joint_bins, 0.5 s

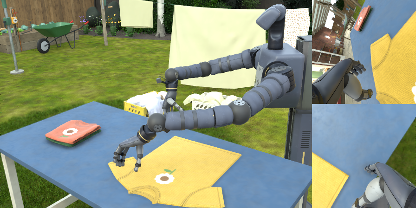R joints 72 19 -71 80 81 -82 95, 543 39 80, -47 62 -63, 63 -27 -73, 96, tips 15 -12 123, 21 106 124, 4 106 125, -13 107 122, -28 104 102. L joints 75 51 -71 44 91 -48 -53, 709 532 80, 20 32 -93, -85 53 0, 57, tips 15 -11 124, 21 -83 125, 4 -83 125, -12 -83 122, -27 -85 109. Torso joints 626. Base. Camera 476 1707 785, 9 -93 -35, -100 -8 -4

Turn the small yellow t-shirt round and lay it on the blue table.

161 74 91 136 75 105 132 255 128 128 128 128 128 128 128 128 128 128 128 128 128 128 128 128 128 128 128 128 128 128 152 128 128 128 128 128 128 128 128 128 128 128 128 128 128 128 128 128 128 128
